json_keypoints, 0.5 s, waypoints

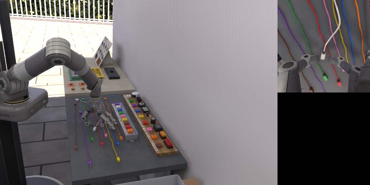R 431 199 33, 0 0 -100, 100 7 0, 24, tips 0 -25 158, 30 124 157, 0 22 160, -30 125 157. Base. Camera 910 -1108 863, -15 91 -39, 98 19 6
{"arm": {"points": [431.7, 199.0, 153.4, 409.6, 197.4, 33.5, 453.2, 200.5, 33.4], "thumb": [0.0, -24.7, 157.7], "index": [30.3, 124.4, 156.7], "middle": [0.0, 22.4, 160.2], "ring": [-30.3, 124.8, 156.7]}, "base": [0.0, 0.0, 0.000]}

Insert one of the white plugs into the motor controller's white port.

{"arm": {"points": [431.5, 199.6, 129.7, 409.8, 200.4, 9.7, 453.6, 198.6, 9.8], "thumb": [0.0, -25.2, 158.5], "index": [30.3, 124.5, 156.7], "middle": [0.0, 22.3, 160.3], "ring": [-30.3, 125.2, 157.2]}, "base": [0.0, 0.0, 0.001]}
